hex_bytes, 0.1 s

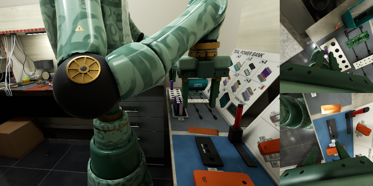R 146 162 357, 0 100 0, 99 0 -14, 57. L 201 254 942, 1 100 0, 60 0 -80, 17. Base. Camera 338, -2 33 94, 100 6 0

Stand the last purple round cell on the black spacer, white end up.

8008008008008008007AE78889E7BF800800800EFC800800800
